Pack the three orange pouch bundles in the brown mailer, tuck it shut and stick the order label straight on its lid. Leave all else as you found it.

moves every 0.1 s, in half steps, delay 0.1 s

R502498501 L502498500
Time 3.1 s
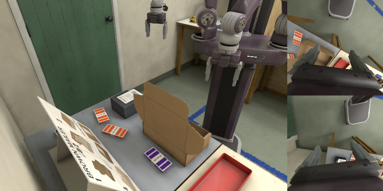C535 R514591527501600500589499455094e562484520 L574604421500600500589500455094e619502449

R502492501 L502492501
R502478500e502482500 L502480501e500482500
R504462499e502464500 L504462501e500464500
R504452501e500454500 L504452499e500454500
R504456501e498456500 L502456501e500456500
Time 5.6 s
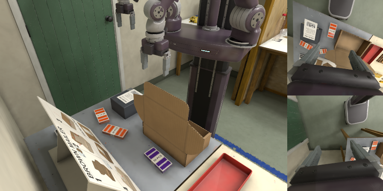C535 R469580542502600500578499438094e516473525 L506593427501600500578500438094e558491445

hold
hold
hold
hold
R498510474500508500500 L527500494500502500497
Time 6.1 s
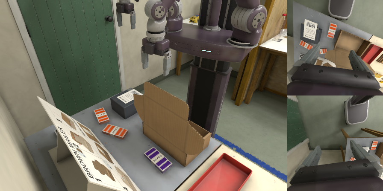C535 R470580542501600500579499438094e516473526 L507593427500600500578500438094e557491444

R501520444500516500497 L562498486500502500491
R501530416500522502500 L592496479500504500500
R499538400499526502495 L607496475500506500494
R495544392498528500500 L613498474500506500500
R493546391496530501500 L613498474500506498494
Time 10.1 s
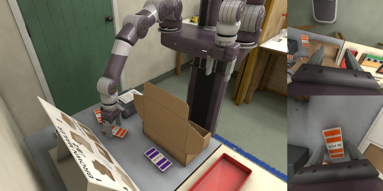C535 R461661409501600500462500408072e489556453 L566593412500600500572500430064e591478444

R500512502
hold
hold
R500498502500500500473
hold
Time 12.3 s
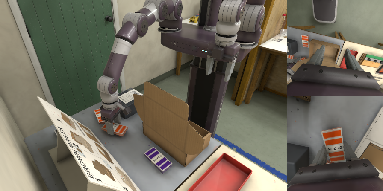C535 R461653410500600499464499407051e489548453 L566593412500600500572500430064e591478444

R507404546500474500500
R516410560502472500500
R535422570504470499500
R552436572504468499500
R571452566502468500500
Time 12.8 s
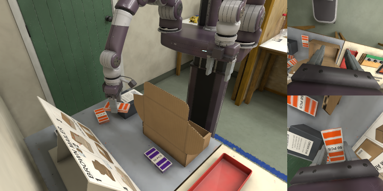C535 R469631426500600499492499400051e491520460 L566593413500600500572500430064e591478443

R587464556502466500500
R601478538504466499500
R607490518502466500500
R607504494501466498500
R605514474501466498500
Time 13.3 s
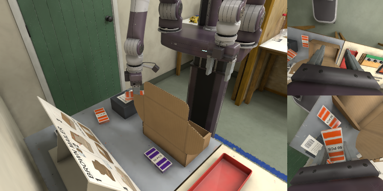C535 R492628431499600500518500402051e505509461 L566593413500600500572500430064e591478443

R598522453500466498500
R586526439500466498500
R576534431500468498500
R569540426498470499500
R565546425498472499500
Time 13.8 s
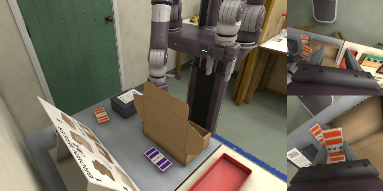C535 R514637413500600501548501412051e519519451 L566593412500600500572500430064e591478443

R560552424498474499500
R555562430498476500500
R549568437498478500500
R537568455498480499500
R522562470496482499500
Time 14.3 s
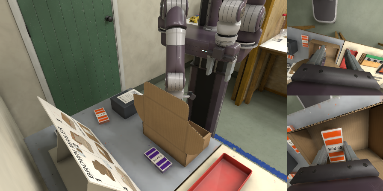C535 R525654398500600501564501423051e527541442 L566593412500600500572500430064e591478444

R511550487
R505538495498496500513
R502520501
hold
hold
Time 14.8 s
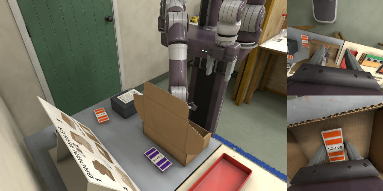C535 R526660396500600500566500425064e528550441 L566593412500600500572500430064e591478443

R499498502
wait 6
R499498502
hold
hold
hold
R499474504
R499446506500498500500
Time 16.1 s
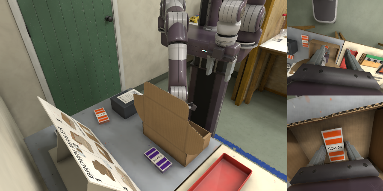C535 R526659396500600500566500425064e528548442 L566593412500600500572500430064e591478443

R496416509500494500500
R490402519500488500500
R481396531500484500500
R471398544502482500500 L497500505
R458406551502482500500 L482512510
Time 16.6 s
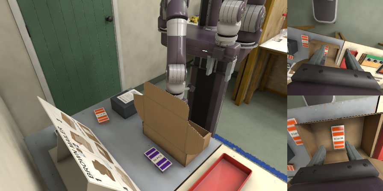C535 R522633403500600499575499434064e526524447 L566593413500600500572500430064e590478443

R450414557502480500500 L461528519
R440424561502478500500 L439544531
R432430563502474501503e463426544 L427556538e462518486
R423436559502470501500e479458525 L421562541e420540484
R416442552502466501500e457452545 L420562543
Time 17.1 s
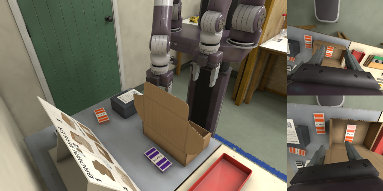C535 R505615417500600500588499452067e517504459 L550606420502600500572499430064e576486439

R409454540500464502500e451468538 L419562541
R403468533500462502500e449484528 L419562541
R402486527502462501500e447500519 L421562541
R399498526502462501500e443512511 L421562541
R397514524500462502503e442522505 L421560541
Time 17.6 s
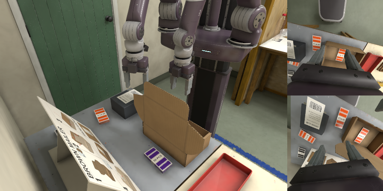C535 R480610425501600500599499484068e504501466 L529623431502600500572499430064e555500440

R397528524500460502500 L421560541
R401540523501460504500 L421560539
R405550522501462504500 L425558538
R409560525500462502500 L438550533
R414566528500462502500 L454536525
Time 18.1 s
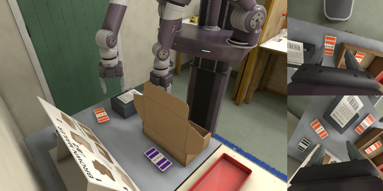C535 R456623431502600500598498519070e487513466 L511638440502600500572499430064e540516446

R420572529501462504500 L474518512
R425572530499464504500
R440560526499470502500
R457542520499478502500
R478522511
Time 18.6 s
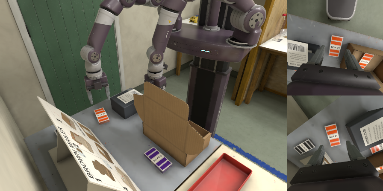C535 R441638437501600500591499542070e475529468 L508639441501600500572499430064e538519447

R493508504500496502500
R500500500500498502500
R502498500
L502498501
hold
R504498499
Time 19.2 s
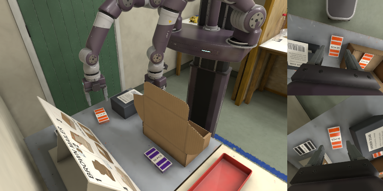C535 R439639437501600500590499544070e475530469 L508639441501600500572500430064e538519447

L504496501
R506496499
R504496499
hold
hold
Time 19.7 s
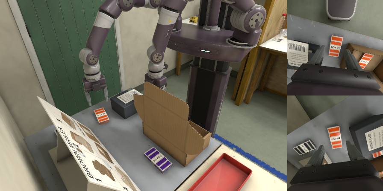C535 R440639437501600500590499544070e475530468 L509639441501600500572500430064e538519447

L504518499
L506538499
L505560497
L505568495
L503562497
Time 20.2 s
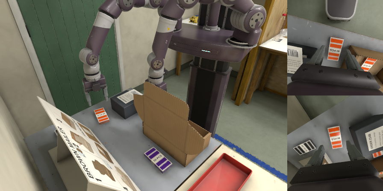C535 R440639437501600500590499544070e475530468 L509650440501600500572499430064e535528446

L504550499
L502538500
L504532499
L504518501
hold
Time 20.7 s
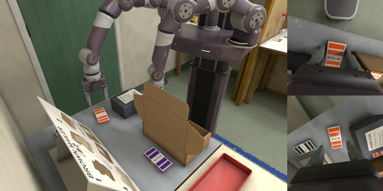C535 R440639437501600500590499544070e475530468 L509660440501600500572499430064e533537445

hold
L502498500500500500481
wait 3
L502498501500500500491
hold
hold
R504518499 L502480500
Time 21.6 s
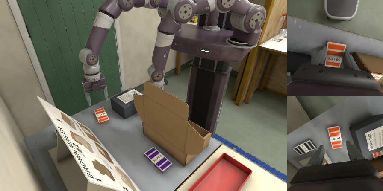C535 R440639437501600500590499544070e475530468 L509660440501600500572499430051e533537445

R506540499 L502458500
R506562499 L504436501500498500500
R505572497 L508422500500494500500
R506566499 L515420494500492500500
R504554499 L525428486500492500500
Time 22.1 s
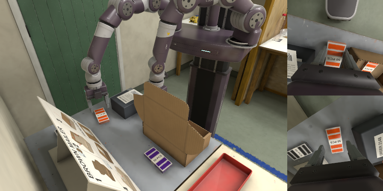C535 R440654436501600501590499544070e474543466 L510644439500600500574500433051e537523446

R502540500 L539446473500492498500
R504534499499500502475 L549462462500492498500
R502518500 L547476462500492498500
L538486469500494500500
R502502501 L523494482500496500500
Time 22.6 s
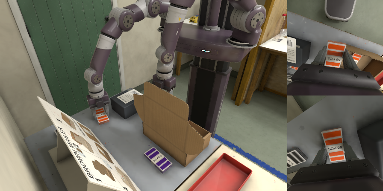C535 R440661436500600500590500544051e473550466 L520635431500600500578500438051e544513440

hold
R502502501500500500491 L502498500
hold
hold
hold
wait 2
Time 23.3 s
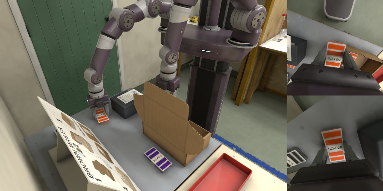C535 R440661436500600500590499544051e473550466 L521635431500600500579500438051e545513439

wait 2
R503482503 L500480500
R505458503 L496462501
R510430506 L496454501
R521416512 L500460502
R535410517 L500474502
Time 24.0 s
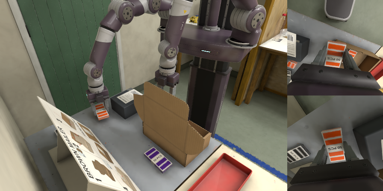C535 R442649437500600500590500544051e475537467 L520627431500600500579500438051e548507441

R548412522
R561422525 L502498500
R574432526
R581440528
R581444528
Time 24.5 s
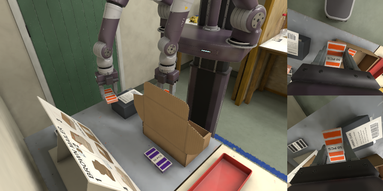C535 R459629444499600500590501544051e484514470 L520626431500600500579500438051e548506441

R567454523
R549466515
R527482510
R511494504
hold
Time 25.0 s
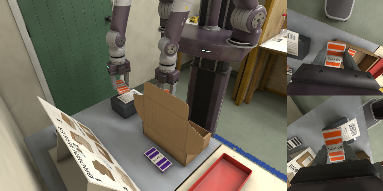C535 R468624446500600500590500544051e490506472 L520626431500600500579500438051e548506441

hold
B500501500
B499508496
B496520490
B494535482
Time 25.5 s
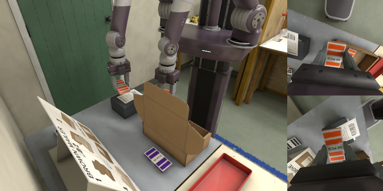C535 R470624446501600500590499543051e493506472 L522626430501600500577499437051e551506440

B492548476
B491557472
B490561470
B491560470
B492555473
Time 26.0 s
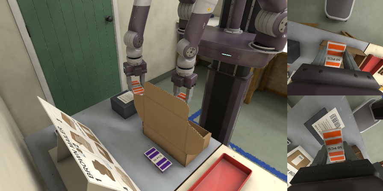C535 R490624442500600501594500534051e515506465 L541626421500600500571500430051e569506428

B493547477
B494534483
B496519490
hold
hold
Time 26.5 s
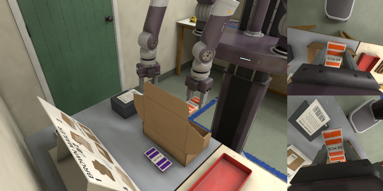C535 R501624439500600501596500529051e527506461 L550626415500600500568500426051e579506421

L497498505
hold
L506498499500500500500
hold
hold
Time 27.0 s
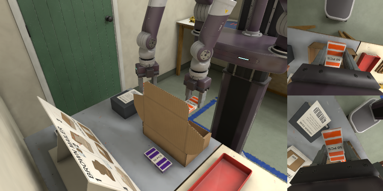C535 R500624439500600500596500529051e527506461 L549626415501600500568500426051e579506421

hold
hold
L502498500
L501500498
L489510486
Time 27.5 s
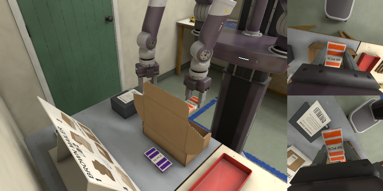C535 R500624440500600500596500529051e527506461 L549627415501600500568499426051e578506421

L473520473
L458534459
L447542449
L444546445
L449548450
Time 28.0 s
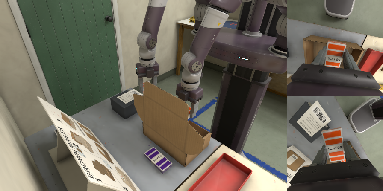C535 R500624440500600500596500529051e527506461 L537636405501600501568499426051e571519414

L465560463
L478570476
L489568488
L495558495
L500546498
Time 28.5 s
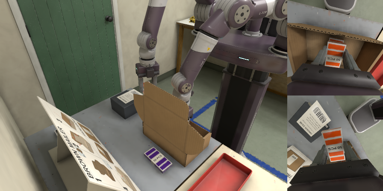C535 R500624440500600500596500529051e527505462 L531654399501600500568499426051e566536410

L502534500499500502513
L502516501
L504504501500500500500
hold
hold
